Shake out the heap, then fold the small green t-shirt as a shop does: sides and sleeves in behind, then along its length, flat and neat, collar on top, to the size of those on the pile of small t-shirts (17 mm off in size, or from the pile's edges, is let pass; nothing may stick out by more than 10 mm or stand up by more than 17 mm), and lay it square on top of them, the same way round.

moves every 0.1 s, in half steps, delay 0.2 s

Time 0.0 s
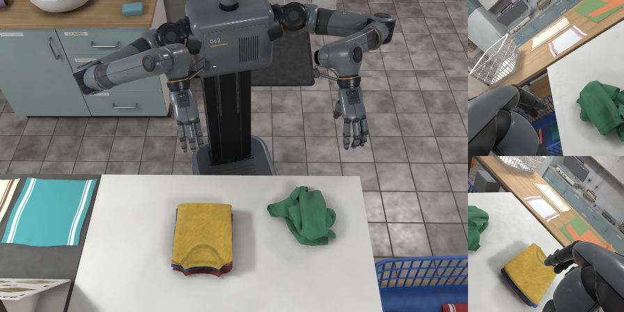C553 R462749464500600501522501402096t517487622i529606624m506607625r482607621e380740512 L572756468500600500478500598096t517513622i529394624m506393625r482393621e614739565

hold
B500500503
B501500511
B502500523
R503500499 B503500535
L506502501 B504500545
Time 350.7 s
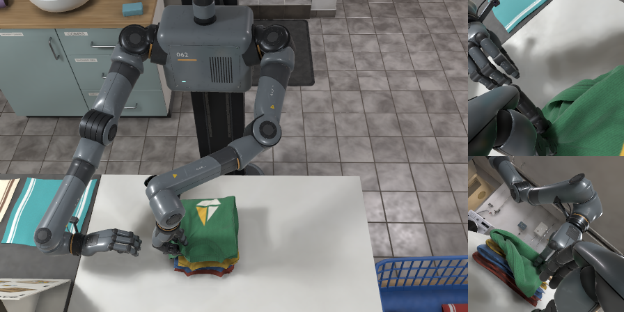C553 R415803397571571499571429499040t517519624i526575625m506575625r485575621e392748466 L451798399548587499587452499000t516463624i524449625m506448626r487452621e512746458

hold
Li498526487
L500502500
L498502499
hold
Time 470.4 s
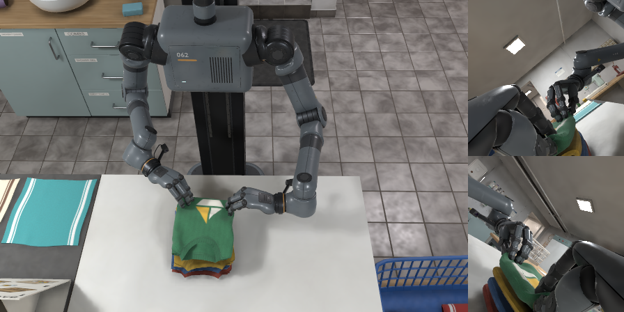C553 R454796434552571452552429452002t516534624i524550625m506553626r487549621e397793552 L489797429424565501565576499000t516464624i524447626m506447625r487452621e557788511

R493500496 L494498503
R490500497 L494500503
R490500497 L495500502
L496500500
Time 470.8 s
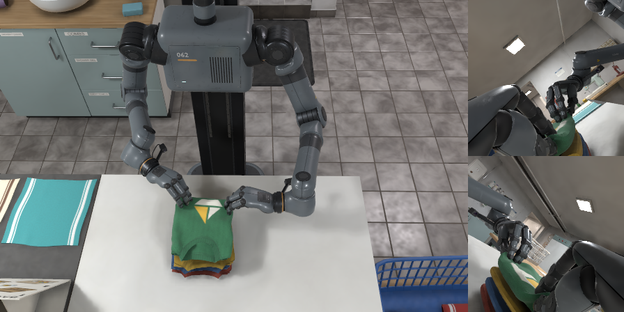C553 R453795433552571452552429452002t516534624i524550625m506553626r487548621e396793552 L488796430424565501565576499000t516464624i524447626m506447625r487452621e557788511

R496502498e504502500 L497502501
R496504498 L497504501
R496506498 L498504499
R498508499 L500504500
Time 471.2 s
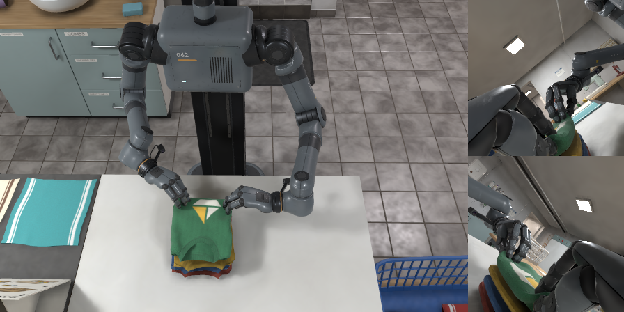C553 R451796433552571452552429452002t516534624i524550625m506553626r487549621e395793551 L487797430424565501565576499000t516464624i524447626m506447625r487452621e556788511

L500504500
R499504502
hold
hold
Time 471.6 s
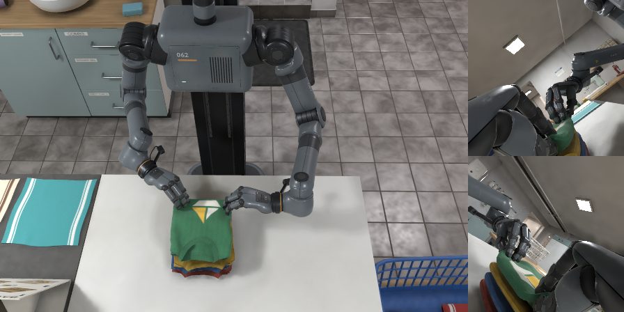C553 R451797433552571452552429452002t516534624i524550625m506553626r487549621e395793551 L487798430424565501564576499000t516464624i524447626m506447625r487452621e556789511

hold
Rt505538482i498479490m500488493r500501500 Lt506465483i498523489m500511494r500498500
Rt503520492i500494497m500499497r499508500 Lt503483492i500505497m500500497r499491501
Rt501498498i501512500m500511498r499516500 Lt501505499i501490500m500488500r498479502
Rt500490500i502517501m500514499r498518500 Lt501513500i501485500m500485499r499485500
R501498498t500487500i502519499m500515499 Lt501516501i502481500m500485500
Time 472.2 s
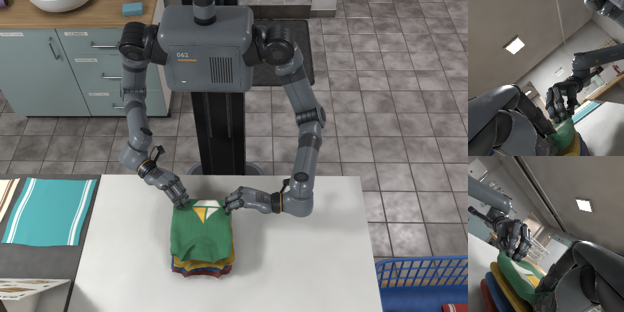C553 R451797433552571452552429452002t517534624i524551625m506554626r487551621e395793552 L487798430424564501564576499001t516463624i524446626m506446625r487450621e556789511

Rt500488501i501513499r499508500 Lt500512501i501489499m500492500r499494499
Rt500496500i500504499m500503500 Lt500504500i500497499
R500500500
Rt500502500 L500498500t500499500m500501500
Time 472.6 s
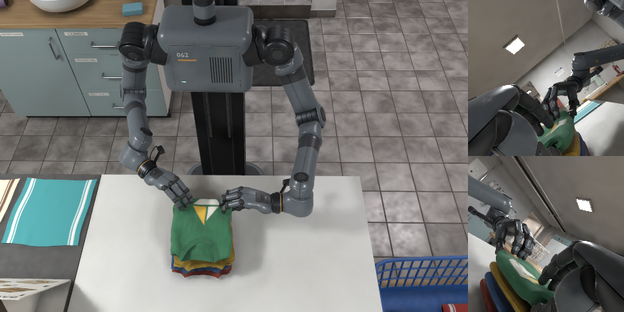C553 R451797433552571452552429452030t517524624i526570625m506570624r486568621e395793552 L487798430424565501565576499031t517476624i526428625m506430625r486434621e556789511

R499498502i500499500 Li500501500
R499496502 L500496500
R500496500 L499494502
R500496500
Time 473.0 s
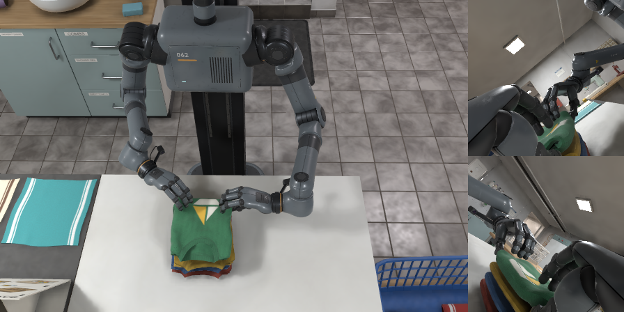C553 R451797433552571452552429452030t517524624i526570625m506570625r485570621e395793552 L487797430424565501565576499030t517477624i526430625m506430625r485430621e556789511

R499496502 L502496501
R497496501 L503496499
R496496503 L504496500
R494498506 L507498499
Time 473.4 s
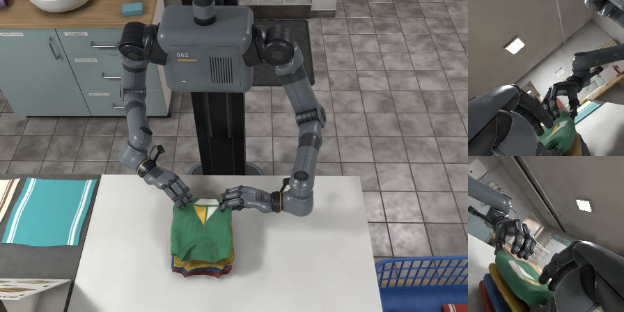C553 R451796433552571452552429452029t517524624i526570625m506570625r485570621e395793552 L487796430424565501565576499030t517476624i526430625m506431625r485430621e556789511

R493498510 L511498501
R489498512 L515498501
R485498515 L519498499
R480498516 L523498499
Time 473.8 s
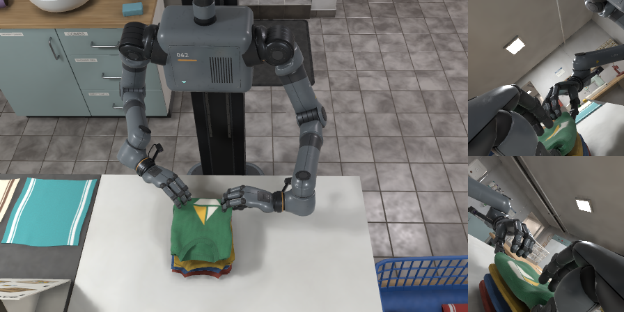C553 R450795434552571452552429452029t517524624i526570625m506570625r485570621e394792553 L489796430424565501565576499030t517476624i526430625m506431625r485430621e557788511

R478496520 L527496501
R482496517500498500500 L523494499
R487494507501496503500 L513492500500498496500
R491492500504496505500 L509490500500494491500
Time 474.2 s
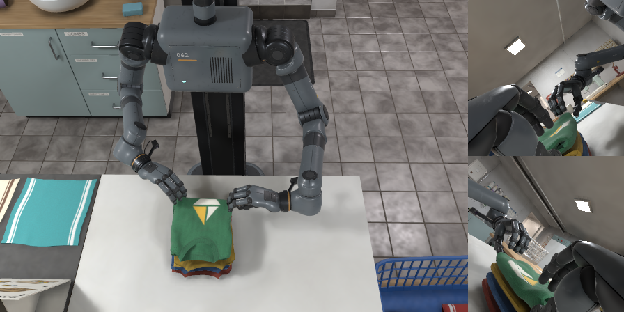C553 R445795438552571452552429452029t517524624i526570625m506570625r485570621e392790557 L494795430424565501565576499030t517476624i526430625m506431625r485430621e559788512

R492490498505494507500 L508488498501492489500
R492490498505492507500 L510486498501492489500
R490486497505492507500 L512484499500490487500
R488486498507492508500 L512480499500488482500
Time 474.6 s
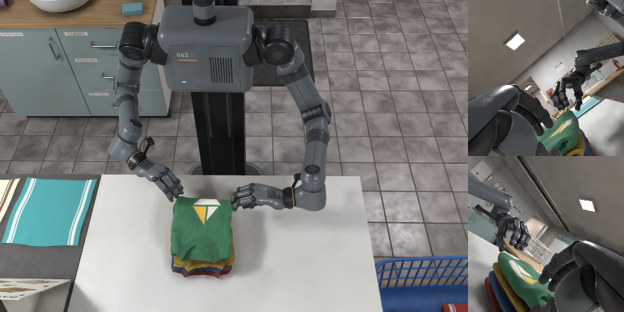C553 R443793439551574456556432452029t517524624i526570625m506570625r485570621e389790556 L496793429427569498568573502030t517476624i526430625m506431625r485430621e561786513

R486482497508490511500 L512478499501488480500
R487482495510488512500 L510478498501486480500
R489480494510488512500 L505478496503484481500
R489480494510492512500 L502478496505482482500
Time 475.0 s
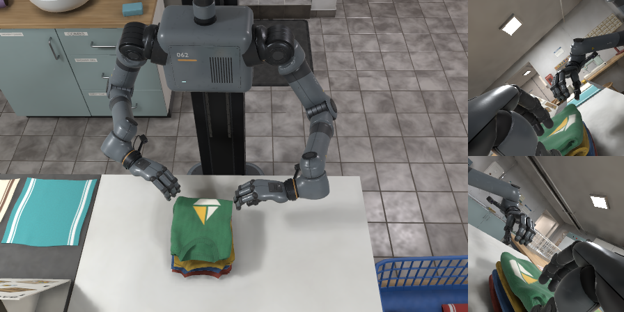C553 R441790438549579463563438453029t517524624i526570625m506570625r485570621e383789550 L499789429437577493577564509030t517476624i526430625m506431625r485430621e566784515

R492480494511502513500e486496470 L500478496508480486500
R492478494512510511500 L499478497509480487500
R495478493510512510500 L499478497509480487500
R495480493510512512500 L500478496508478486500
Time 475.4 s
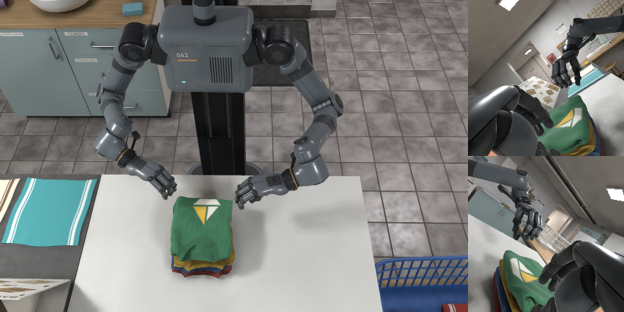C553 R438786437543586471571448452029t517524624i526570625m506570625r485570621e378787541 L500785428449585489582552522030t517476624i526430625m506431625r485430621e571781516

R494480490511512513500 L500480496508478486500
R492480489512512511500 L498480495508480486500
R495478488512512511500 L498480495508480486500
R496478486511512513500 L500480496509478487500
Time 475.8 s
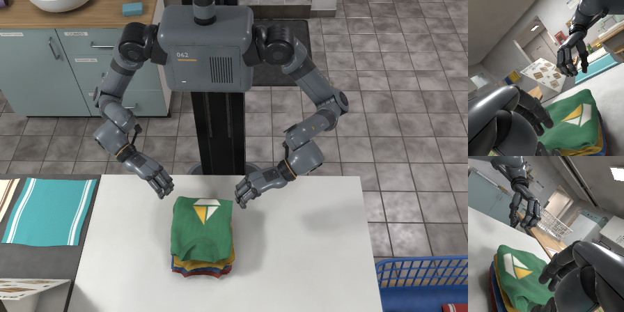C553 R437781436533591476570459441029t517524624i526570625m506570625r485570621e376786535 L501780427460591488582542538030t517476624i526430625m506431625r485430621e574778516

R494480486510512512500 L500480496509478487500
R494480486510512512500 L499480493508480486500
R497480485512512511500 L498480495508480484500
R496480482512512511500 L498480495510478485500
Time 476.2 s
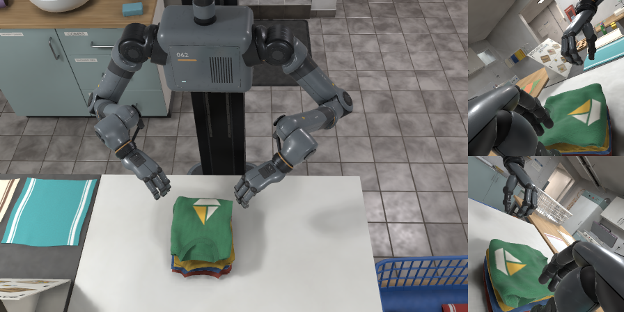C553 R435777433523595481567470432029t517524624i526570625m506570625r485570621e374784526 L501776426471595489579530554030t517476624i526430625m506431625r485430621e576774512

R496480482510512512500 L497482494509478487500
R497480480510510512500 L498482492508480486500
R499482481510510510500 L499482493508482486500
R500484484510510510500 L498484495507482488500
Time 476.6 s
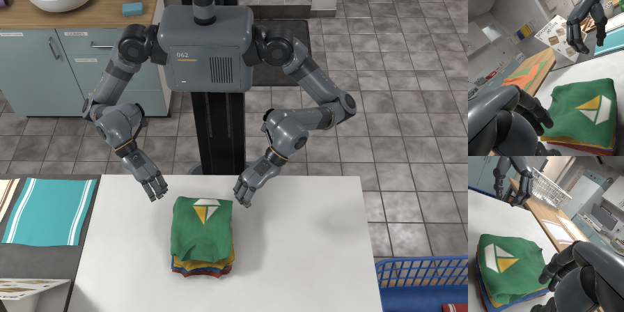C553 R434773430513598488563482424029t517524624i526570625m506570625r485570621e372781515 L501772425483598492571517568030t517476624i526430625m506431625r485430621e577771505

R500484484509510509500 L498486495506484489500
R499486486507508508500 L498488495505486491500
R499486488505508507500 L500490496505488491500
R499490488506506506500 L499490497504490493500
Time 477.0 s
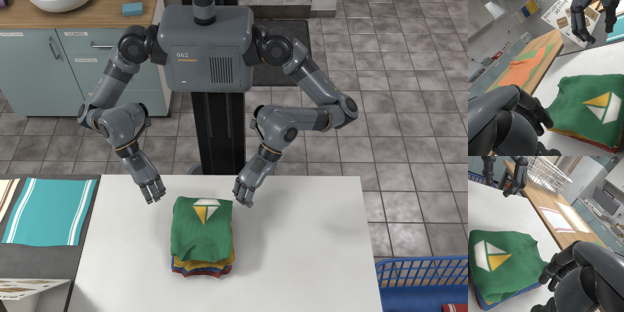C553 R434769426505600495558493419029t517524624i526570625m506570625r485570621e373776504 L501769423494600496563507577030t517476624i526430625m506431625r485430621e577767497

R500492491504504505500 L499492497505492496500
R501494494503504504500 L499496497505494496500
hold
hold
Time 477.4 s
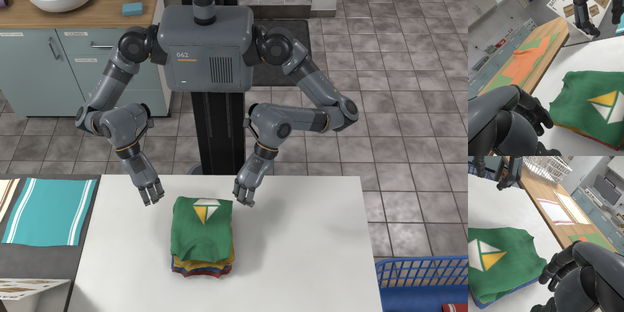C553 R434767424501600499554499416029t517524624i526570625m506570625r485570621e373773498 L501767422499600499557501582030t517476624i526430625m506431625r485430621e575764492

hold
Lt504498500i500496500m500499500
Lt528485498i502478500m500488503r500495501
Lt548465485i505451491m500458502r498481503
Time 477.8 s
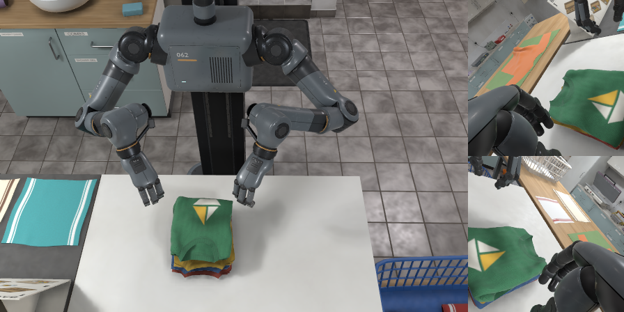C553 R433767423500600500553500415029t517524624i526570625m506570625r485570621e373773498 L501767422500600500555500583030t517476624i526430625m506431625r485430621e575764491

Lt548447469i506442480m500439493r496452495
Lt522439457i505453477m500433475r494441483
Lt496451463i503472479r495452478
hold
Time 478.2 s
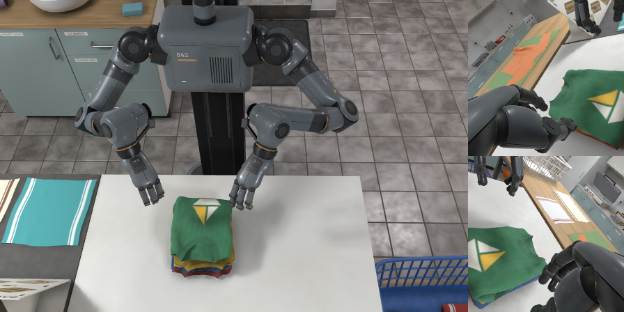C553 R434767423500600500553500415029t517524624i526570625m506570625r485570621e373773498 L501767422500600500556500583041t564447612i530386618m506393628r484409624e575764491

Lt491490493i501494493m500493493r499490492
Lt493495498m500496497r499493494
Rt504502500i500504501m500501500 Lr499494495
Rt528515497i502524500m500512503r500505501
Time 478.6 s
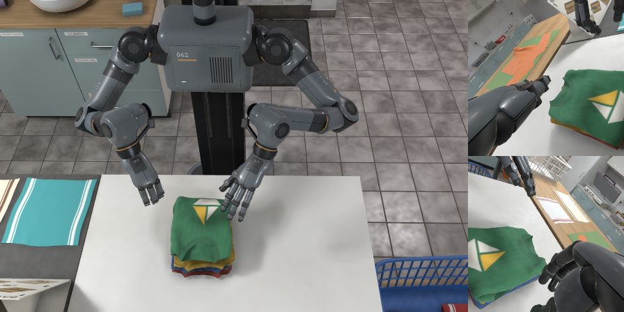C553 R434767423500600500553500415029t517524624i526570625m506570625r485570621e373773498 L501767422500600500556500583029t562399576i533359598m506350603r479361603e575764491

Rt547534485i505551490m500543502r499517502 Lt500500499m500500499r500499498
Rt547552469i506560477m500561492r496548495 Lt500500499m500499498r500498498
Rt522560457i505545477m500563479r494560483
Rt497549463r495549479 Lm500498498r500498497
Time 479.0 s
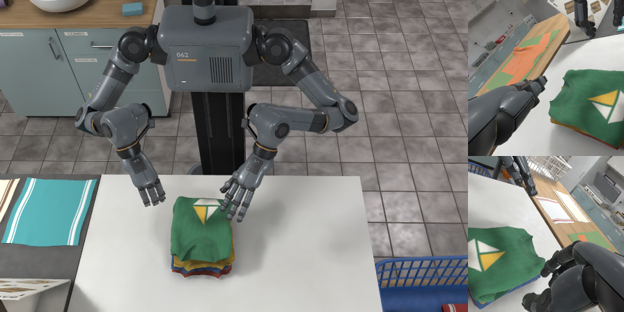C553 R434767423500600500553500415036t544536622i528593625m506584628r485576623e373773498 L501767422500600500556500583029t558397575i533357596m506347602r478356598e575764491

Ri501509492 Lm500498497r500498498
Rt490511493i501506494m500509491r499510492 Lm500498498r500498498
Rt495504498i501505495m500507493r499508492 Lm500499498r500499498
R500500500501498498500t496503499 L499500502499502502500m500501500r500498498
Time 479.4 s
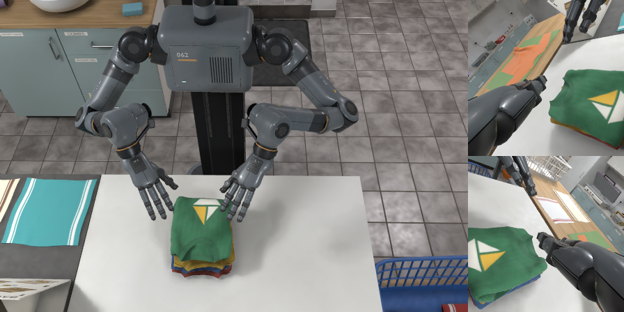C553 R434767423500600500553500415028t565598577i533638602m506646608r479636605e373773498 L501767422500600500556500583029t558397574i533357596m506347602r478357598e575764491

R501500503499494497500i500502497 L498500504498504504500m500501500r500501500
R502500505497492496500 L499500506498508504500
R501502507497490494500m500500499 L498502508497512505500r500501501
R502504508497486494500t500500499i500501498 L498504508496514507500
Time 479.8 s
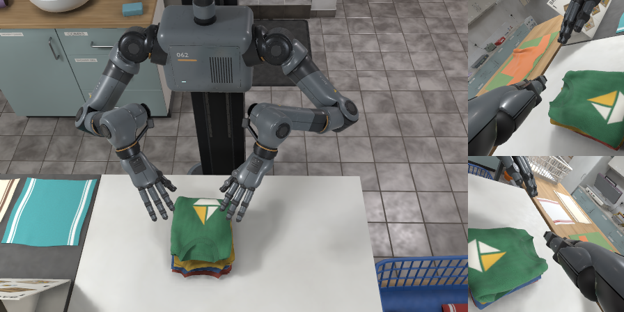C553 R434767423501600500555499416029t559603574i533643597m506653601r478644597e373773498 L501767423499600499557501582029t558397574i533357596m506348601r478355596e575764492

R502506508495484493500t499500500i500501498m500499500 L496506507495516509500
R502510508496482491500i500502497 L495508509495518509500
R503514511495480488500i500502497 L497512510494520511500
R502516510495478488500m500501500 L497518510494520511500
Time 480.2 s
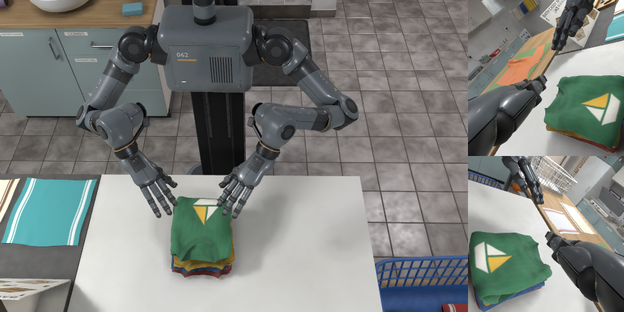C553 R434767425506600497563494422027t558603574i533641599m506653601r478644597e373775502 L500767424494600497565506576029t558397574i533357596m506347601r478356597e576766496

R502518510495478488500t501500500m500501500 L497520510494522511500
R502524508493478487500 L497524510495522513500
R502528508493478487500 L498528508495522513500
R502530510495476488500 L498530508493522512500
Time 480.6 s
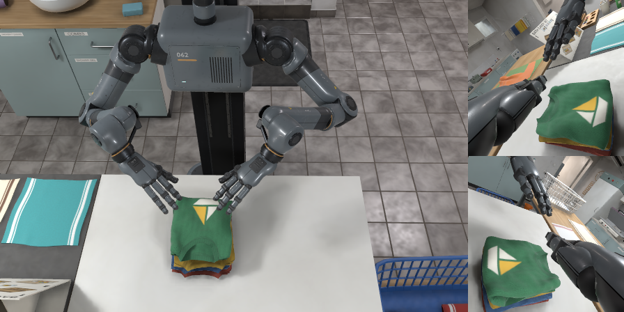C553 R435771427515599494573485434027t558603574i533640600m506654601r478644597e373778508 L499771426485599494575515564029t558397574i533357596m506347601r478356597e577769502

R502532508495476488500 L499532506494524511500
R502534505495478488500e512516520 L499536506494524511500
R501538507495478488500 L497536505493522512500
R499540506492476489500 L499538506495522513500
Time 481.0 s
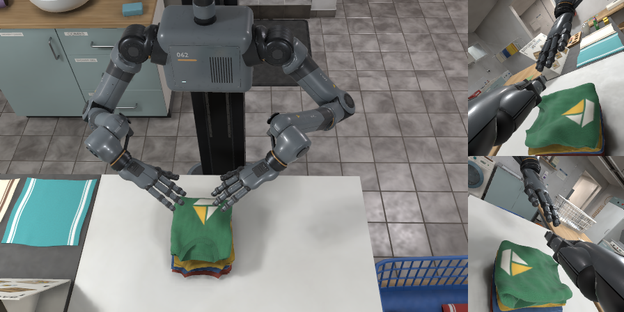C553 R436777429525596493582475449027t559603574i533640600m506653602r478644597e374781514 L498777428475597493583525549029t558397574i533357596m506347601r478356597e577773508

R500540504492476489500 L500540504496522512500
R501542503495478488500 L500544504494522511500
R501544503495478488500 L498546504493522512500
R500546504495476488500 L499546502493524512500
